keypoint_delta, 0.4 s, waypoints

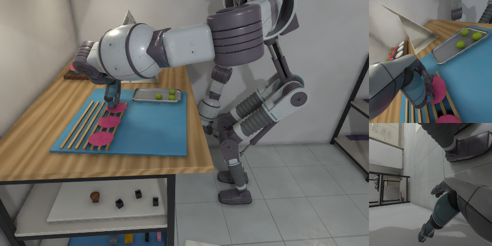R 404 1075 1569, 83 -1 56, 44 62 -65, 119, tips 21 -14 152, 30 130 154, 6 130 155. L -255 470 842, -1 100 0, 0 0 -100, 0, tips 24 -44 133, 28 -64 136, 9 -55 92. Base. Camera 1306, 2 54 84, 100 -3 0

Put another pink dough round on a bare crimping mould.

R500500500500500500500500500t500500500i500500500m500500500 L500494499501500500501500500t500495498i501505497m500500493 B500500500
